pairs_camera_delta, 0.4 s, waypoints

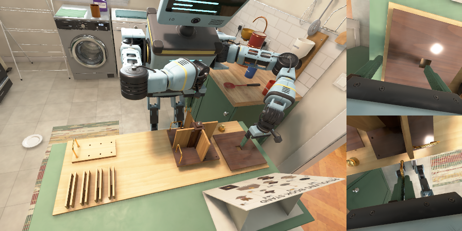R 87 -56 878, -13 70 70, -96 9 -27, 5. L 426 148 899, -13 70 70, -96 9 -27, 104. Base. Camera 749, 13 -70 -70

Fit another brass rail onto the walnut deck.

R: position x=+83 y=+55 z=-17 rotation rx=-0.3 ry=+0.2 rz=-0.3 grip=-5 | L: position x=+0 y=+0 z=-1 | base forward=+0 left=+0 turn_left=+0.0
